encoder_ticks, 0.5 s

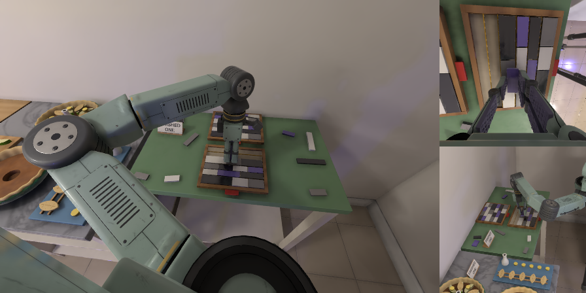R joints -81 102 81 119 69 95 35, 588 129 861, -12 -4 -99, -96 -26 13, 21. Torso joints 586. Base. Head 22 48. Camera 229 29 1314, 62 25 -74, 37 -93 0
1131,3212,2974,3401,2833,3134,2448,21,586,0,0,2048,2294,2594

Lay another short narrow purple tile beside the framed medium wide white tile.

1117,3191,3013,3281,2861,3174,2584,16,586,0,0,2048,2293,2594
